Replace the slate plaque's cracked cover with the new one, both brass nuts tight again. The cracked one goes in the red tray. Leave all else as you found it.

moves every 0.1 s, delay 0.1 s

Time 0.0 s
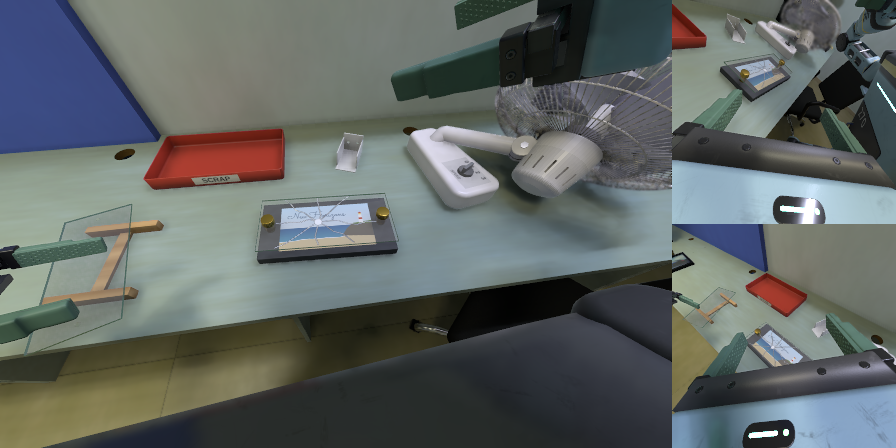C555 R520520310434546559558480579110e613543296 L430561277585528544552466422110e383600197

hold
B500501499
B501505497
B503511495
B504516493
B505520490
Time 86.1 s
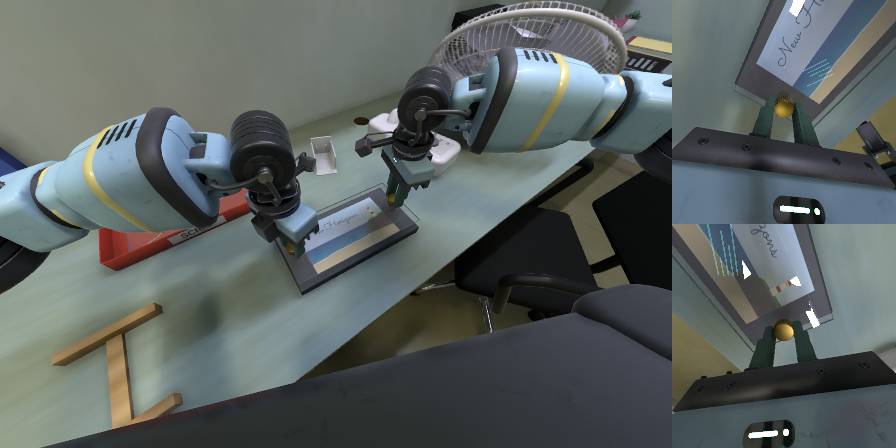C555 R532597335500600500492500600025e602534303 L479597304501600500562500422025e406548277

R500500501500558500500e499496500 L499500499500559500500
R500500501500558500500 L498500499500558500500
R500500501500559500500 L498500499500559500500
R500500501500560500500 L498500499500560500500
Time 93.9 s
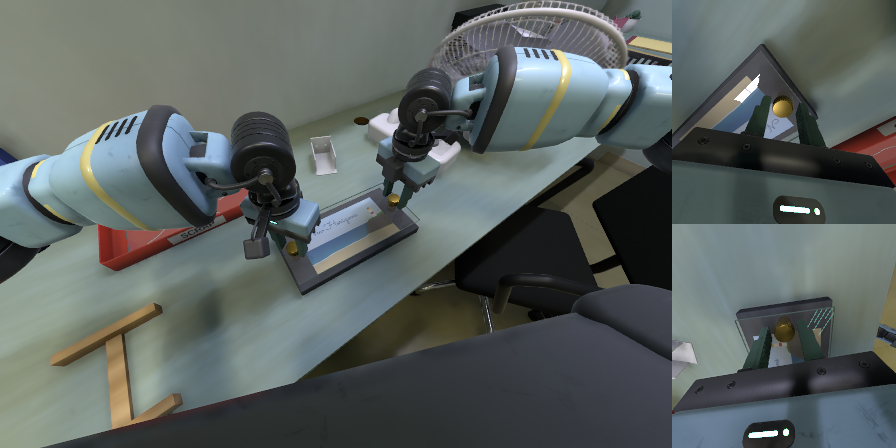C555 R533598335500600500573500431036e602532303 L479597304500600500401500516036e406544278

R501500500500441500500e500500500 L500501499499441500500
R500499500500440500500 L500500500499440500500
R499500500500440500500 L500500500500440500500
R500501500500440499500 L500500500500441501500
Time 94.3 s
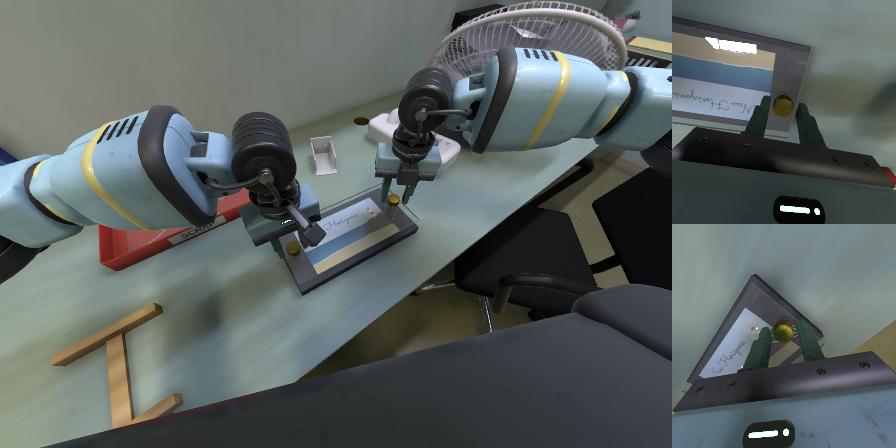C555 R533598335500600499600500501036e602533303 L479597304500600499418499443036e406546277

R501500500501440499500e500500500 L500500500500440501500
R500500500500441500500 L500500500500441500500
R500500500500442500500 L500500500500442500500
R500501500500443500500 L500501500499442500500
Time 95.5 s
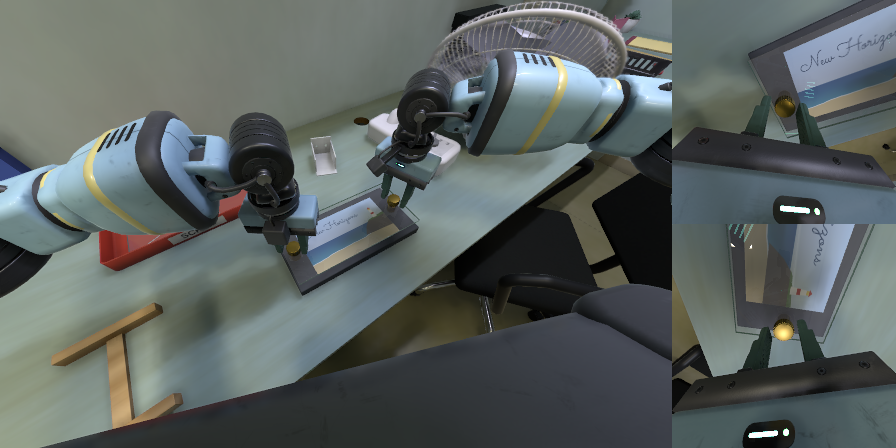C555 R533598335500600500415500552036e602535303 L479597304501600500600499505036e406549277

R500501500500443499500 L500500500499443501500
R500500500500446499500e500499500 L500500500500446500500
R500500500500454500500 L500500500500454500500
R500499500500472500484 L500500500500472500484
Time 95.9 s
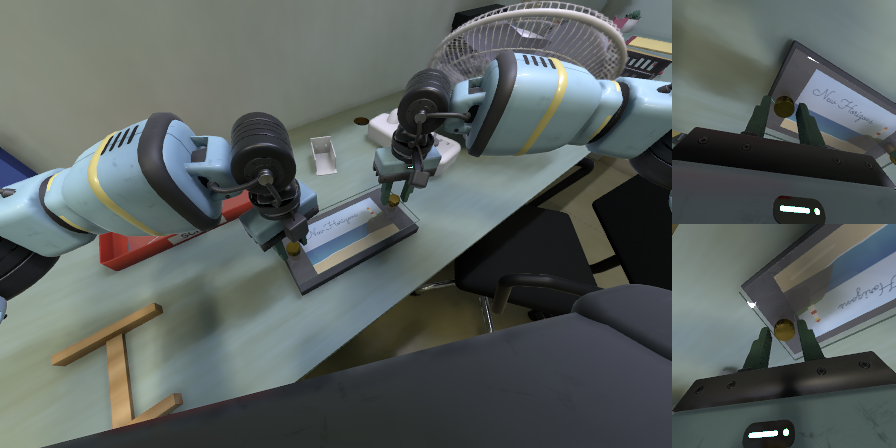C555 R533598335500600500404500472036e602535303 L479597304500600500564499577036e406551277

R500500500500502500500 L500500500500503500500
R500500500500529500500 L500500500500529500500
R501500501500547500500e500498500 L499500500500546500500e498493500
R501500501500555500500 L499500500500555500500
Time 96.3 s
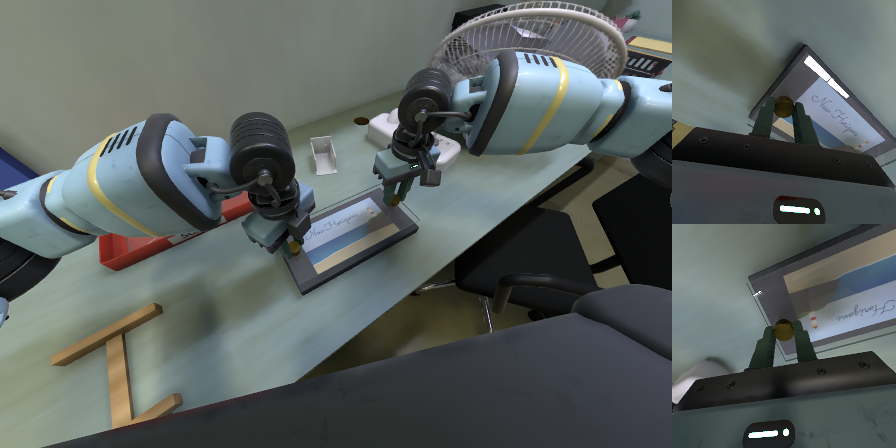C555 R532598335500600500403500477026e602535303 L479597304501600501567499574026e406550277

R501500501500557500492 L499500499501557500492
R501500501500557500500e500499500 L499500499501558500500
R501500501500558500500 L499500499500558500500
R501500501501558500500e499496500 L499500499500558500500
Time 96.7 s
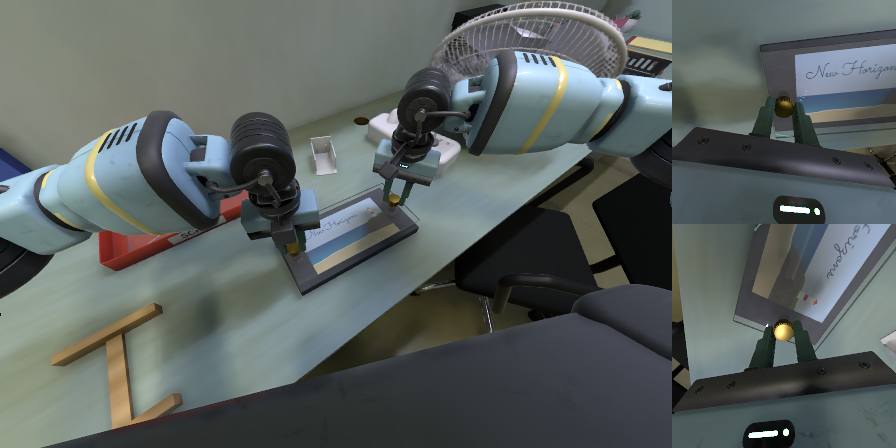C555 R532598335500600500417500556025e602535303 L479597304501600501600499499025e406549277

R500500501501558500500 L499500499500558500500
R500500501500558500500 L499500499500558500500
R500500501500558500500 L498500499500558500500
R500500501501558500500e500498500 L498500499500558500500
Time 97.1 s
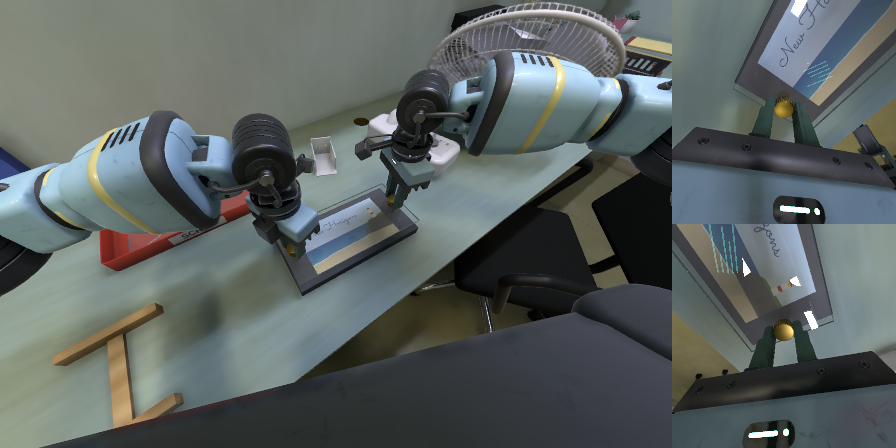C555 R532598335500600499488501599025e601535303 L479598304501600500565500424025e406548277

R500500501501558500500 L498500499500557500500
R500500501500558500500e499495500 L498500500500558500500
R500500501500558500500 L498500500500559500500
R500500501501560500500 L498500500501560500500
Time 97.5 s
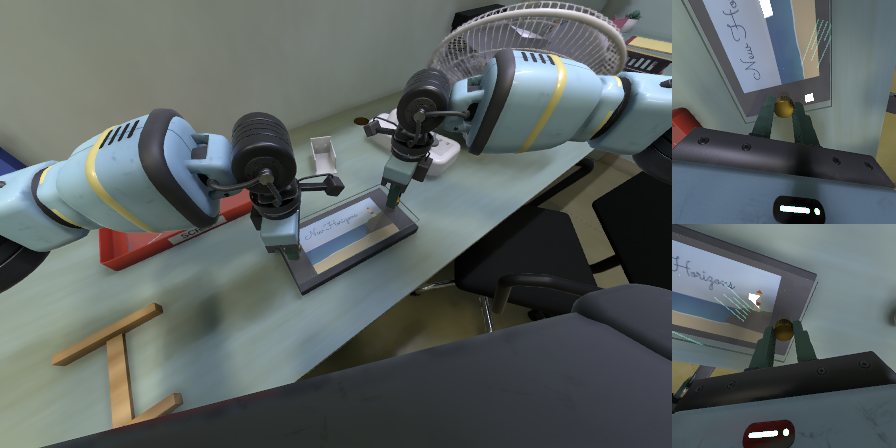C555 R532598335500600499567500574025e601534303 L479598304501600499486499401025e406548278

R500500501501561500500 L498500500501560500500
R500500501500561500500e501498500 L498500500501561500500e498495500
R500500501500560500500 L498500501501561500500
R500500501500560500500 L498500501501561500500
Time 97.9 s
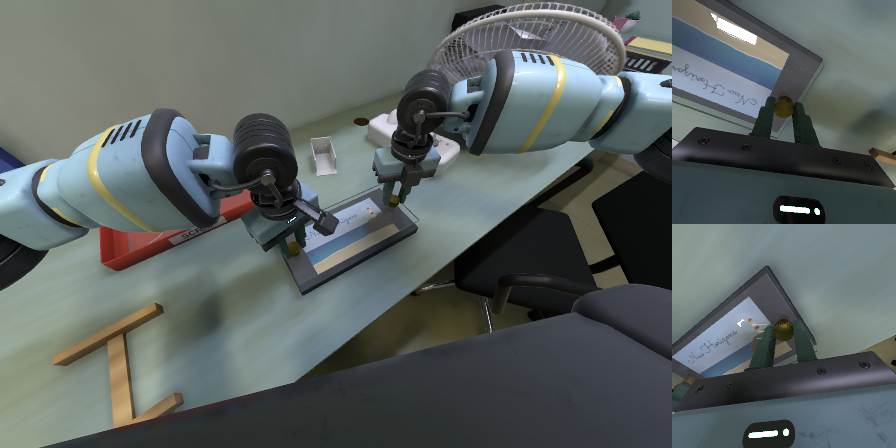C555 R532598335500600499600500506025e601533303 L479598304500600499421500439025e406547278

R500500501501559500500e501496499 L498500501501560500500
R500500501501558500500 L499500501501559499500
R500500501500552500500 L499500501500552499500
R500500501500543501500 L499500501500543500500
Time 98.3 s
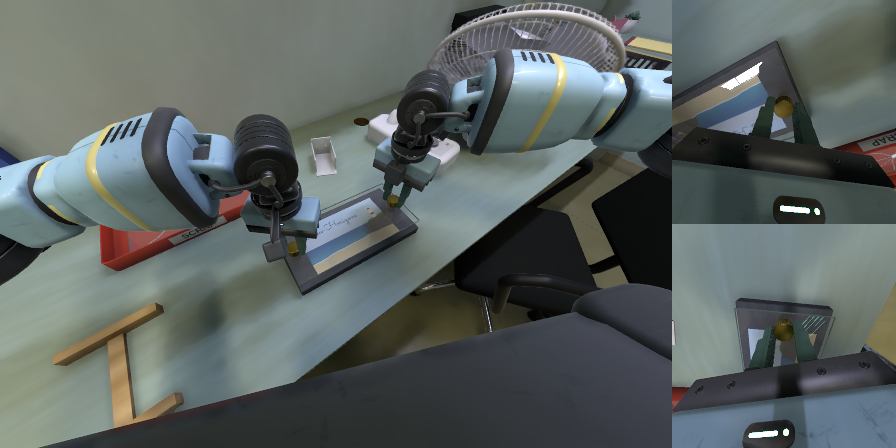C555 R532599335500600500561500420025e601533303 L479598304500600500405500532025e406546278

R501500501500529501500 L499500501500529500500
R501500501500513500500 L499500501500513500500
hold
hold
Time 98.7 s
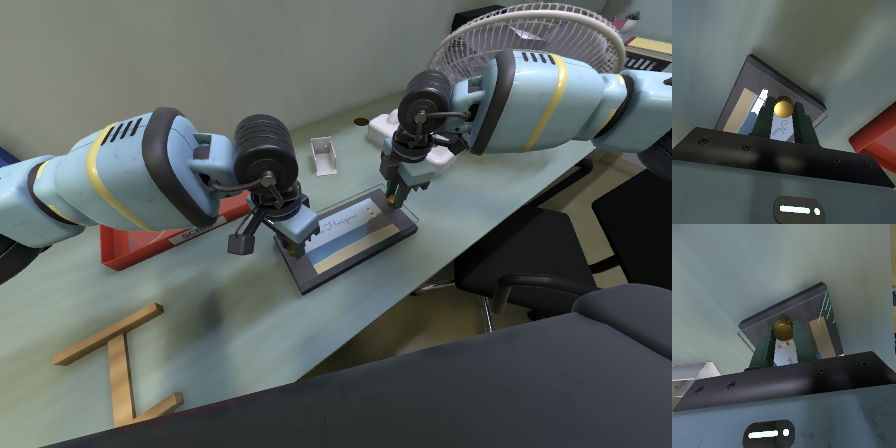C555 R532599335499600499530500404025e602533303 L479598304499600500422500563025e406546278

R501500501501485500511e499495500 L499500501500485500511
R501500501501468499500 L499500501500468500500
R501500501501455499500 L499500501500455500500
R500500500500447500500 L500500500500447500500e501499501
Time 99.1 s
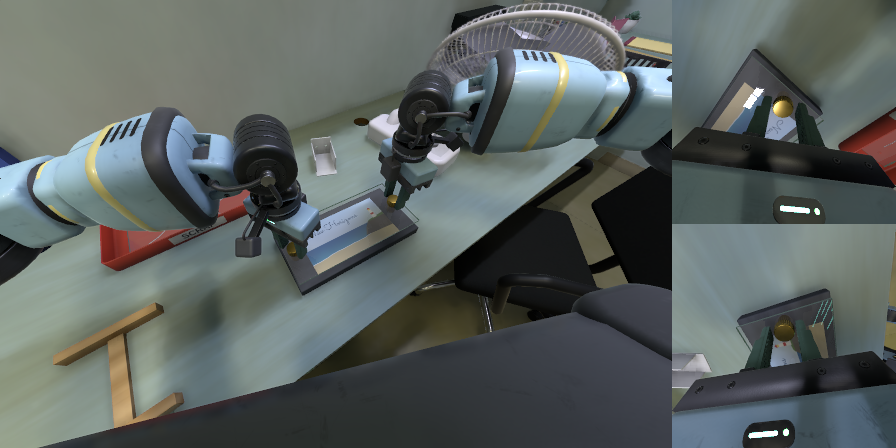C555 R533599335500600500557500418036e602533303 L479598304499600500407499536036e406546278

R500500500500443500500 L501500499500444500500
R500500500500443499500e498500501 L501500499499443500500
R500500500500442499500 L500500500499442500500
R499500500500441500500 L500500500499441501500
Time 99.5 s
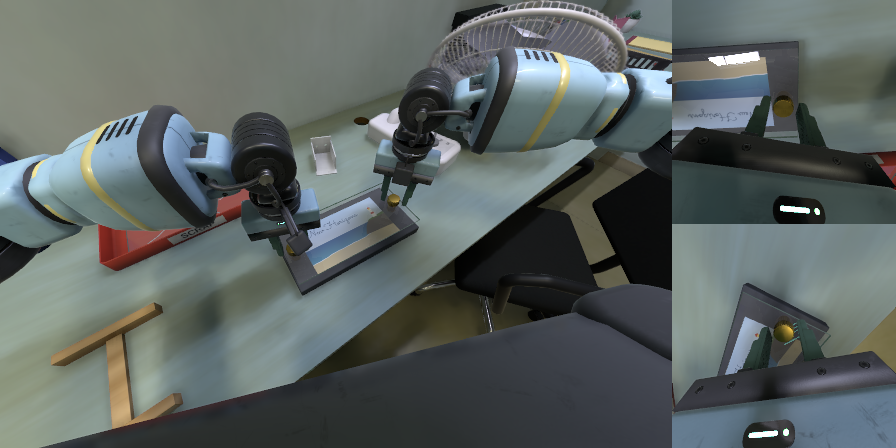C555 R533598335500600500599500487036e601533303 L479598304500600499411500455036e406546277

R500501500500441500500 L500500500500441501500
R500500500500440500500e500499500 L500500500500440501500
R500500499500439500500 L500501500500439500500
R500499500500440500500 L500500500500440500500
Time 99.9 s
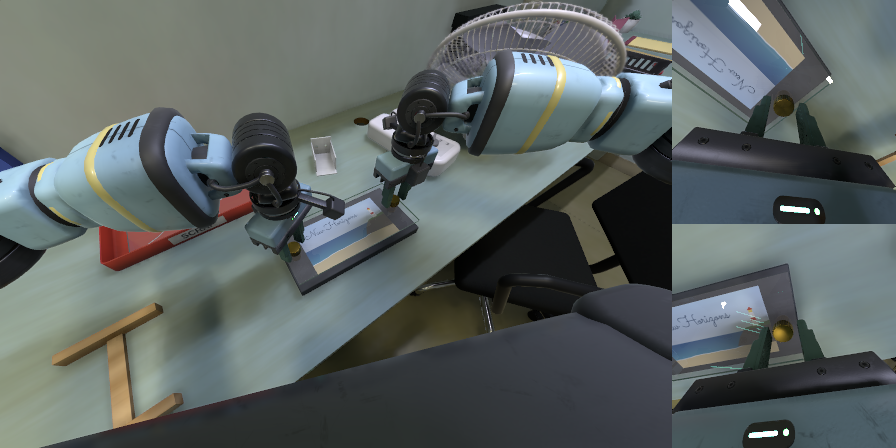C555 R532598335500600500572500569036e602534303 L479598304500600500479500402036e406547277

R500501500500441500500 L500500500499442500500
R500500500500442500500e500500500 L500500500499442500500e500500500
R500500500500443499500 L500500500500443501500
R500500500500443500500 L500500500500443501500
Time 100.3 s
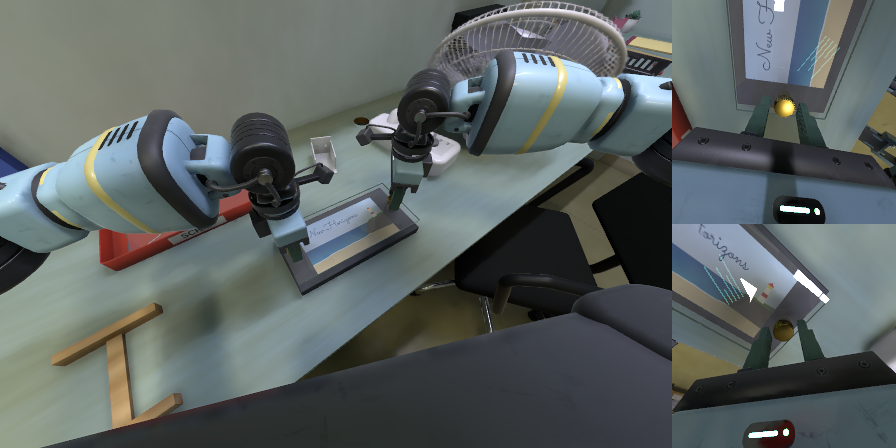C555 R533598335500600500493500600036e602534303 L479597304501600500561499421036e406548277

R500500500500443500500e500500500 L500500500500443500500
R500500500500443500500 L500500500500443500500
R500500500500443500500 L500500500499443500500
R500500500500443500500 L500500500499443500500
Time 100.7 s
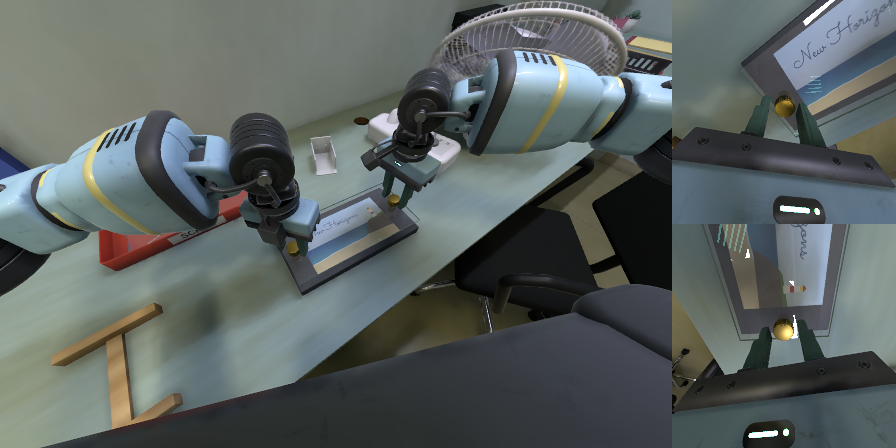C555 R532598335500600500428500569036e602535303 L479597304501600501599500483036e406549277

R500500500500443500500e500499500 L500500500499443501500
R500500500501443499500 L500500500500443501500
R500500500501446499500 L500500500500446501500e500500500
R500500500500454500500 L500500500500454500500
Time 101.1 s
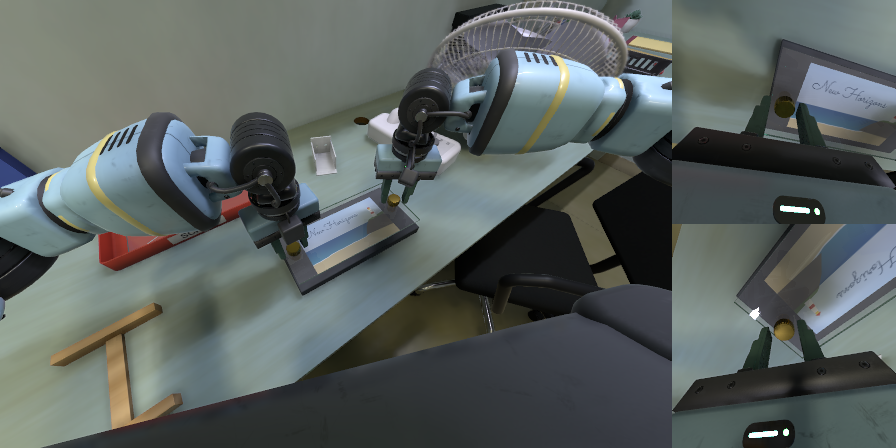C555 R532598335500600501402500481036e602535303 L479597304500600501571499570036e406551277

R500500500499472500484 L500500501500472500484
R500500500500502500500 L500500500500502500500
R500500500500529500500 L500500500500529500500
R501500501500547500500e500498500 L500500499500547500500
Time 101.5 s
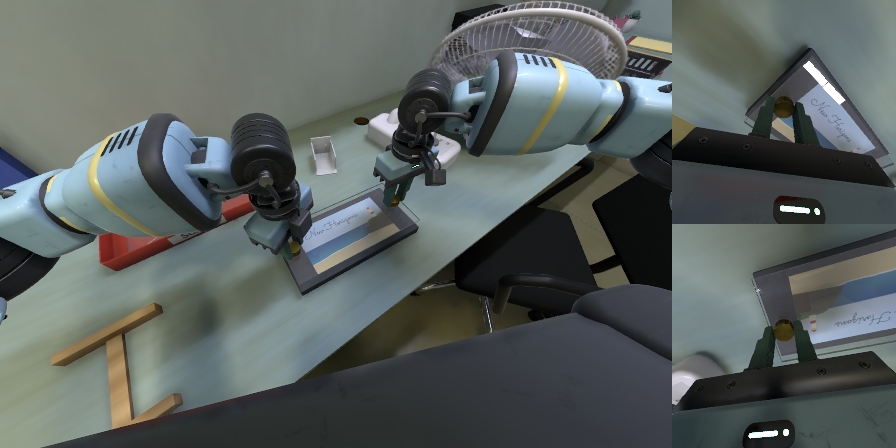C555 R532598335500600500408500460025e602536303 L479597304500600501554499584026e406551277

R501500501500555500500 L500500499500555500500
R501500501500558500492 L500500499500558500492
R501500501500558500500e500497500 L499500499500558500500e498494499
R501500501500558500500 L499500499500558499500
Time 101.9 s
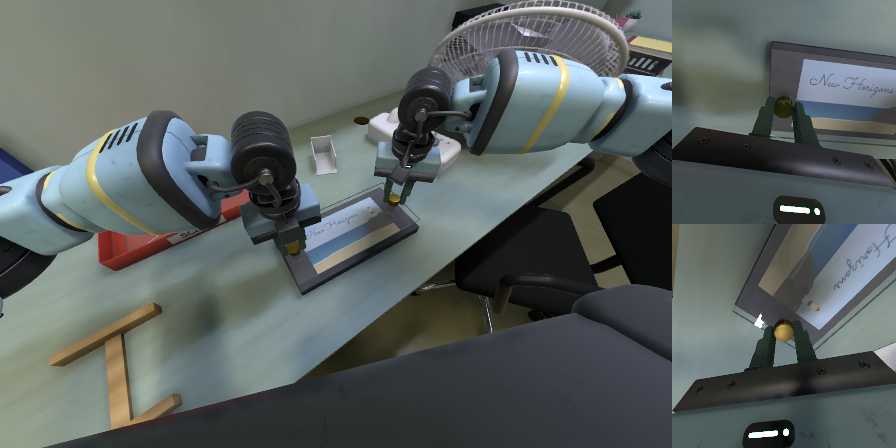C555 R532598335500600500408500538025e602535303 L479597304500600501598500520025e406549277

R501500501501558500500 L499500499500558499500
R501500501501558500500e500499500 L499500499500558500500
R501500501500557500500 L498500499500558500500
R501500501500557500500 L498500499500558500500
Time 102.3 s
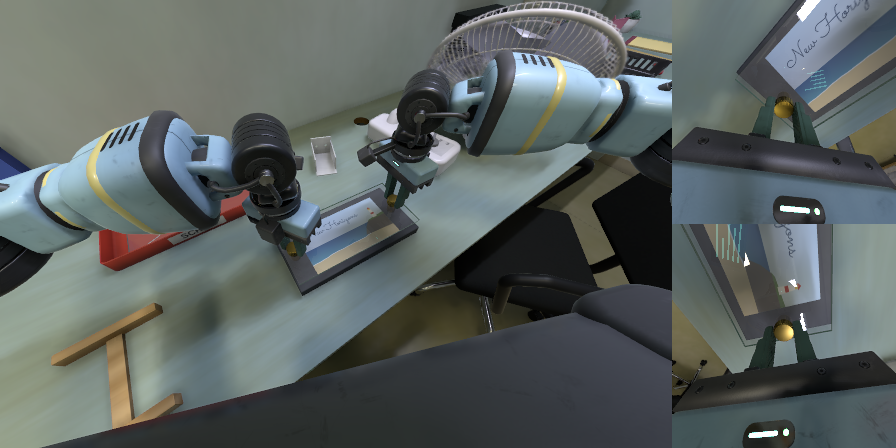C555 R532598335500600500468500595025e602535303 L479597304501600500580500440025e406548277

R501500501500558500500e500496500 L498500499500558500500e499494500
R501500501500559500500 L498500499500558500500
R500500501500558500500 L498500499500558500500
R500500501500558500500 L497500500500558500500
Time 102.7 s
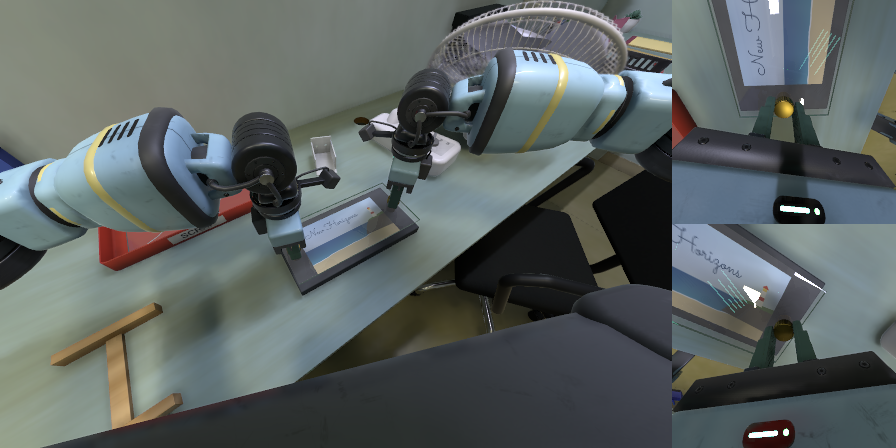C555 R532598335500600500540500591025e602534303 L479597304501600500518500402025e406547277

R500500501500560500500e499496500 L497500500501560500500
R500500501500561500500 L498500500501560500500
R500500501500561500500 L498500500501561500500
R501500501500560500500 L498500500501560500500
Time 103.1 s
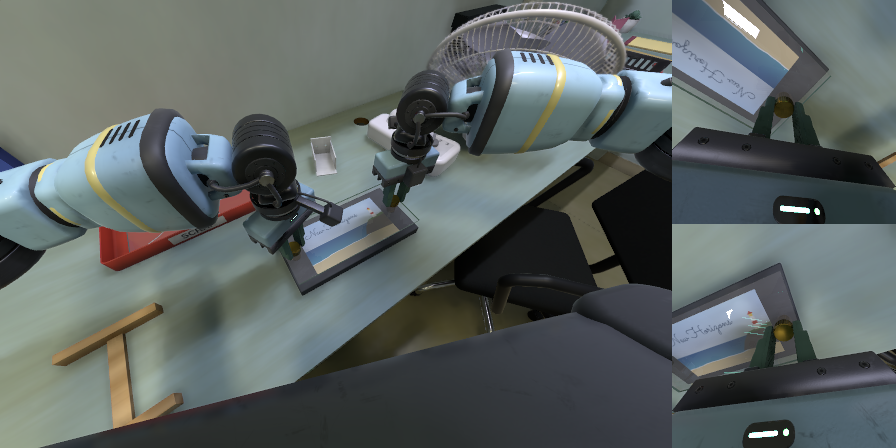C555 R532599335500600499599500517025e601534303 L479598304500600499428500430025e406547278

R501500501500559500500e502498499 L498500501501560500500
R500500501500558500500 L498500501501559500500e498494500
R500500501500557500500 L499500501501557500500
R500500501501553500500 L499500501501553500500
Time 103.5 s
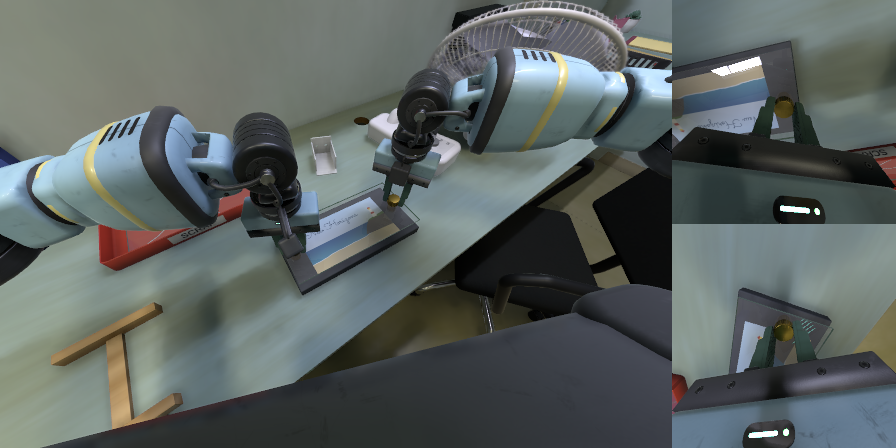C555 R532598335500600499583500445025e601533303 L479597304500600500400500499025e406545278

R501500501501545500500e501496499 L499500501500545500500
R501500501500530501500 L499500501500530500500
R500500501500514501500 L500500501500514500500
L500500500
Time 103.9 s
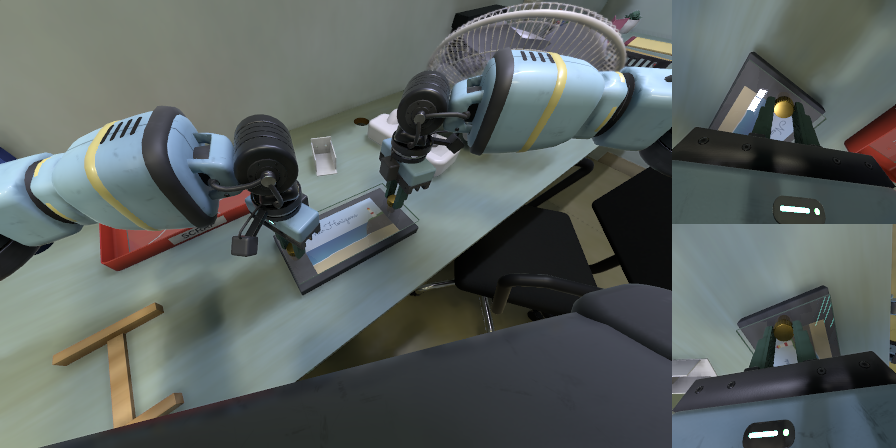C555 R532599335499600499531500405025e602532303 L479598304499600500421499562025e406545278

hold
hold
R501500501501485500511 L500500500500485500511
R501500501501469499500 L500500500500469500500
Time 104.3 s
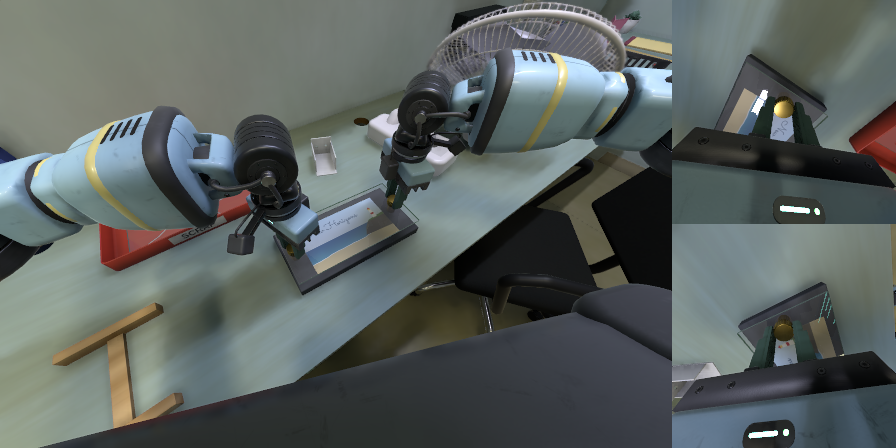C555 R532599335499600500537500407029e602533303 L479598304499600500417499556034e406545278

R500500500500455499500 L500500500500456500500
R499500499500447500500 L500500500500447500500
R500500500500443500500e500499500 L500500500500443500500
R501500500500441500500 L500500500499441500500
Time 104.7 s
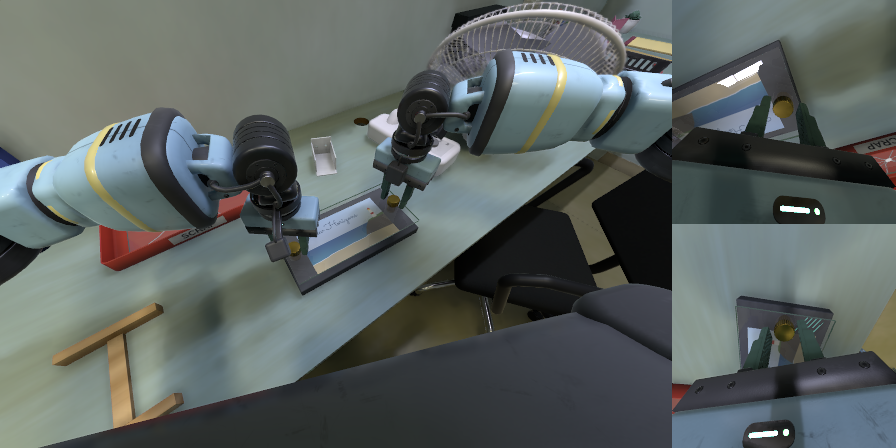C555 R533599335500600500590500457036e602533303 L479598304500600500401500485036e406546277

R500500500500440500500 L500500500499440500500
R500500500500440500500 L500500500500440501500
R500500500500440499500e499500500 L500500500500440501500e499499500
R500500500501440500500 L500500500499440500500
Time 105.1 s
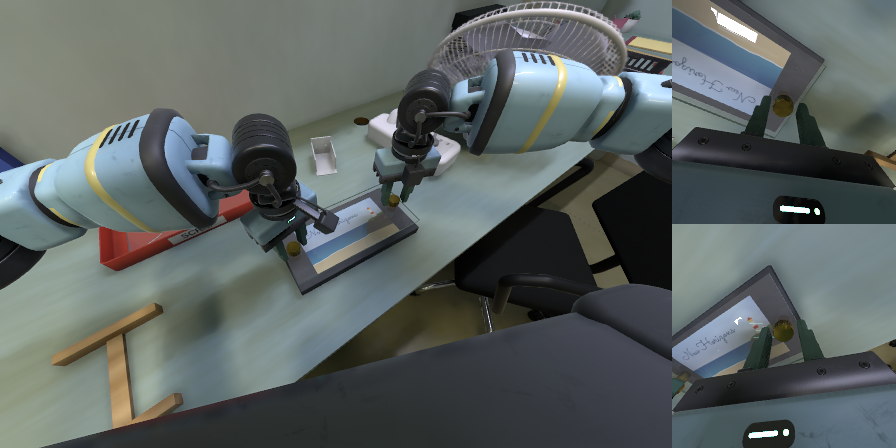C555 R533598335500600499590500543036e601534303 L479598304500600500449500414036e406547277

R499500500500440500500 L500500500499440500500
R500501500500440500500e500500500 L500500500500440501500
R500500500500441500500 L500500500500441501500
R500499500500442500500 L500500500500443500500
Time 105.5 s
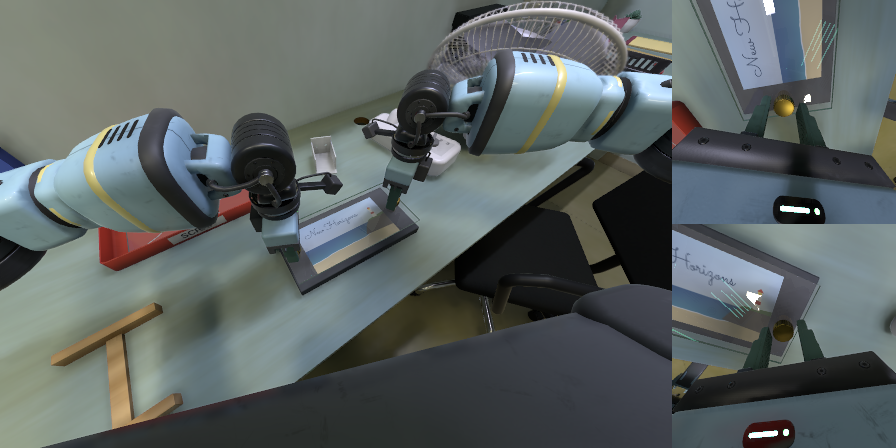C555 R533598335500600500523500597036e602534303 L479598304500600500535500406036e406548277

R500500500500443499500 L500500500500443500500
R500500500500443500500e500500500 L500500500499443500500
R500500500500443500500 L500500500499443500500
R500500500500443500500 L500500500500443501500e500500500
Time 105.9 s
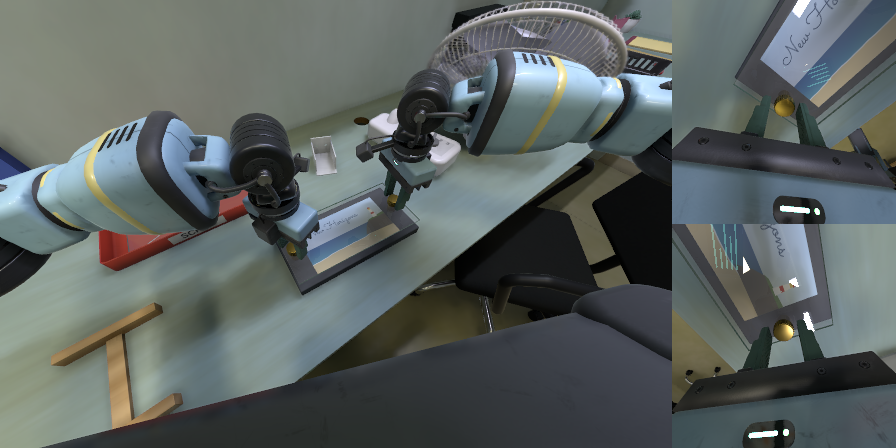C555 R533598335500600500442500582036e602535303 L479598304501600500593499464036e406549277

R500500500500443500500 L500500500500443501500
R501500500500443499500 L500500500500443500500
R500500500500443499500e500499500 L500500500499443500500
R499500500500443500500 L500500500499443501500
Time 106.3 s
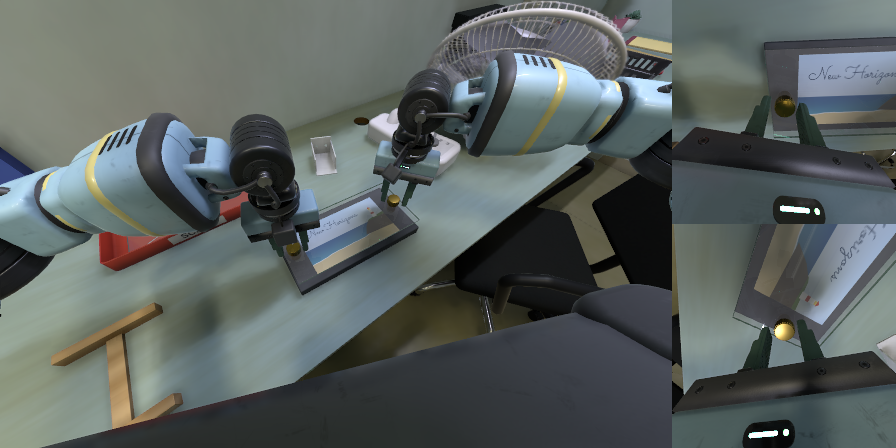C555 R533598335500600500402500521036e602536303 L479598304501600501593499537036e406550277

R500500500500447500500 L500500500499447501500
R501501500500455500500 L500500500500455500500
R500500500500475500484 L500500500500475500484
R500500500500506500500e499495500 L500500500500505500500
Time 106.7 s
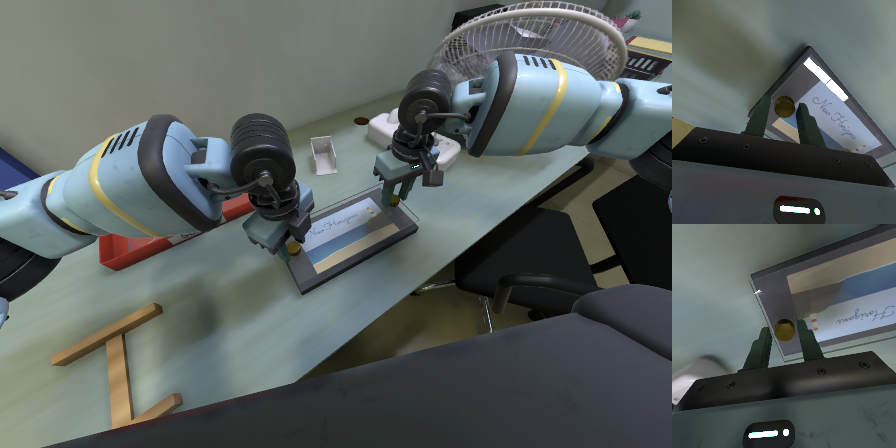C555 R533598335500600500413500451029e602536303 L479598304500600501545499589036e406552277

R500500500500521500500 L500500500500521500500
R500500500500515500500 L500500500500515500500
hold
R501500501500501500492
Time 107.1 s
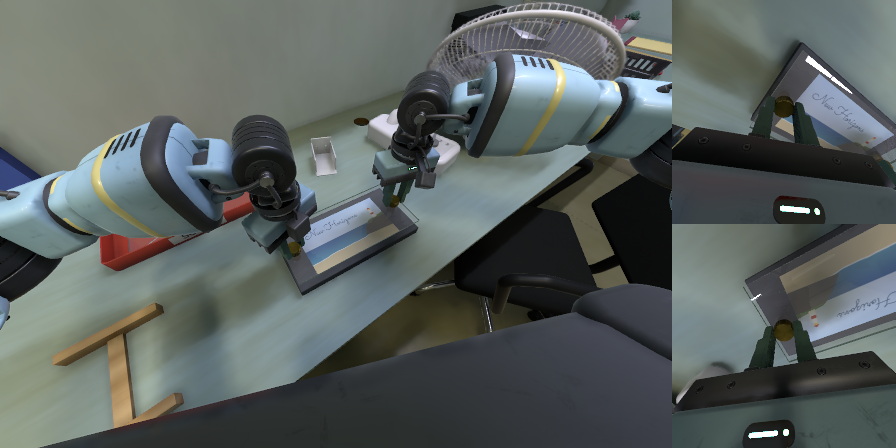C555 R532599335500600500405500469025e602536303 L479598304500600500561500579026e406552277

hold
L500500500500500500492
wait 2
R501500501500523500500 L499500500500524500500
R501500501500547500500 L500500500500547500500
R501500501500557500500 L500500499501556500500
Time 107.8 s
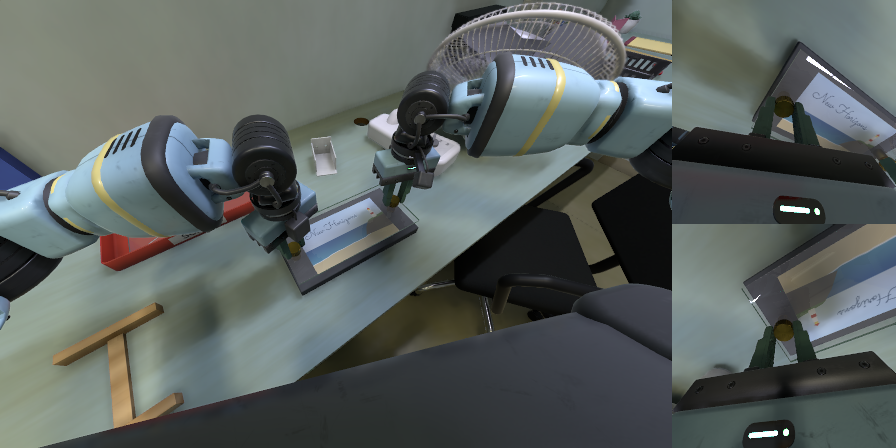C555 R532599335500600500402500481025e602536303 L479598304500600500571500570025e406551277

R501500501500558500500e500498500 L500500499501557499500e497494500
R501500501500558500500 L499500499500558499500
R501500501500558500500 L499500499500558499500
R501500501500558500500e500497500 L499500499500558500500
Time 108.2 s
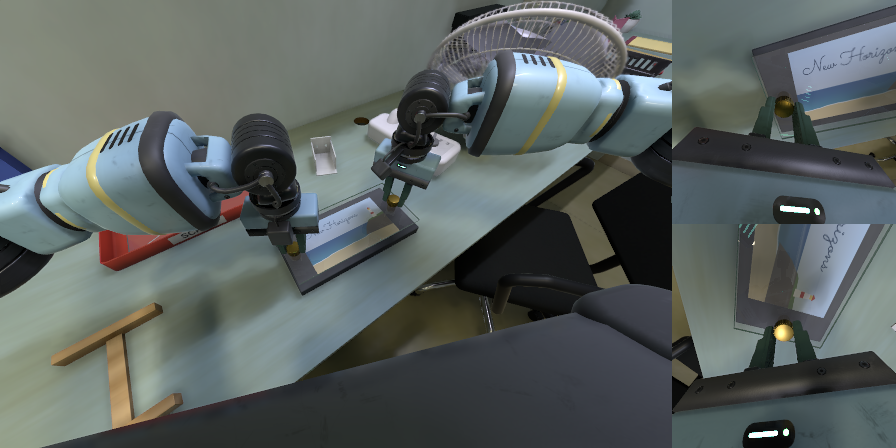C555 R532598335500600500427500568025e602535303 L479598304500600500599500484025e406549277

R501500501500558500500 L499500499500557500500
R501500501500549500500 L499500499500548500500
R501500501500534500500 L499500499500533500500
R501500501500523499500 L499500499500523500500e498496499
